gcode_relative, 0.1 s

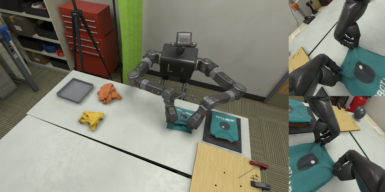R 600 48 68, -21 0 -98, 85 49 -19, 0, tips 16 38 125, 20 53 126, 5 54 125, -12 47 122, -28 49 109. L 603 170 66, -21 1 -98, -84 51 19, 0, tips 18 -37 124, 23 -51 126, 5 -52 126, -13 -47 121, -28 -49 110. Base. Camera 1304 6 1026, -66 -16 -73, -25 97 2

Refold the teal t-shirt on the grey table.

T1 G91 G1 X-0.2 Y-0.5 Z-5.1 A0.2 B-0.9 C0.0 S0.0
T2 G91 G1 X-0.6 Y0.1 Z-5.2 A-0.3 B-1.1 C0.0 S0.0
